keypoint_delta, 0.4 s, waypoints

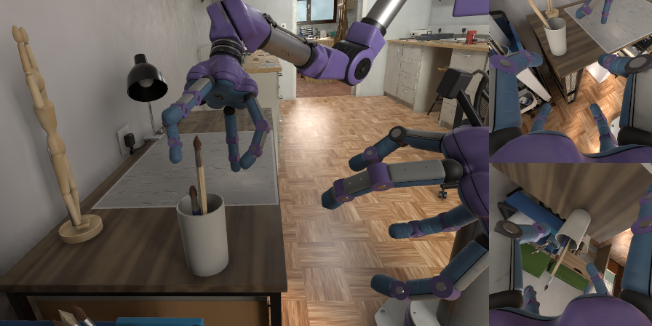R -72 193 492, -18 80 -58, 96 0 -30, 107, tips 0 -63 179, 144 0 159, 0 64 179, -143 0 160. L 150 228 336, -70 56 45, 5 -59 81, 139, tips 0 79 179, 80 0 179, 0 -79 179, -79 0 179. Camera 361, -2 39 92, 100 6 0

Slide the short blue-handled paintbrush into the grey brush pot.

R521475564492480475502478476t500500500i502500499m500499500r497500497 L500501499501494505499502499t500500500i501500501m500500500r500500500
